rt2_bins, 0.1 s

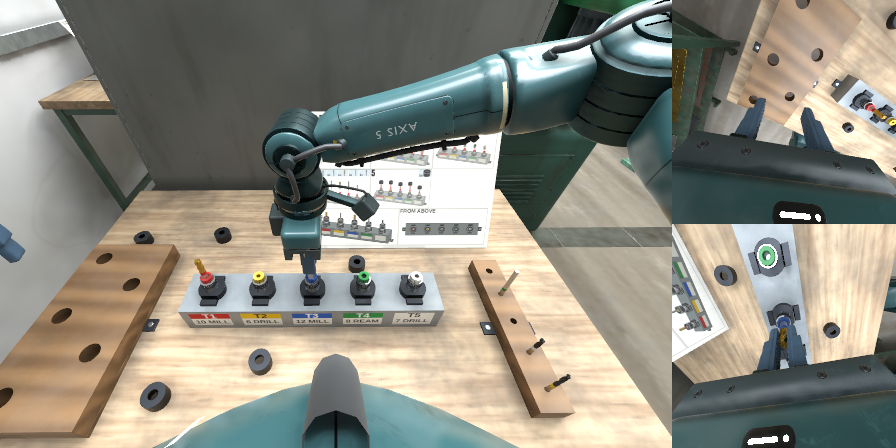R 399 43 144, 0 -1 -100, -100 -1 0, 11. L 338 442 232, 0 0 -100, 30 -95 0, 50. Base. Head 0 44. Camera 112 0 507, 72 0 -69, 0 -100 0

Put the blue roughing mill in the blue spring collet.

0 128 128 127 128 128 128 254 128 128 128 128 128 128 138 128 128 128 128 128
